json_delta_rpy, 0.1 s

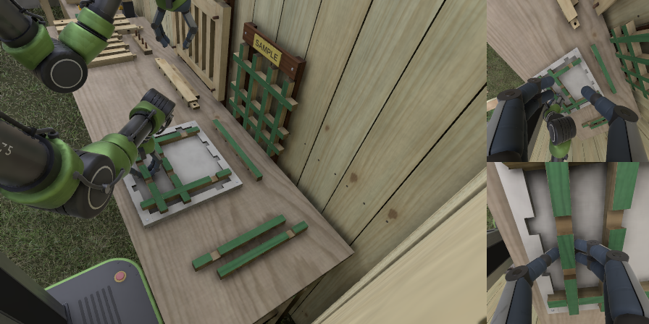R 344 146 31, 4 1 -100, 100 -1 4, 20, tips 0 -20 146, 12 17 146, -12 17 146. L 531 302 343, 0 0 -100, 78 -62 0, 40, tips 0 29 145, 12 -28 147, -12 -28 147. Base. Camera 228 -459 721, 43 53 -73, 84 -53 11

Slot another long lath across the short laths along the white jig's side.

{"right": {"position": {"x": -0.2, "y": -0.4, "z": 1.0}, "grip": 0.22, "thumb": {"thumb_x": 0.0, "thumb_y": -3.9, "thumb_z": -0.3}, "index": {"index_x": 0.0, "index_y": 3.1, "index_z": 0.1}, "middle": {"middle_x": 0.0, "middle_y": 3.1, "middle_z": 0.1}}}
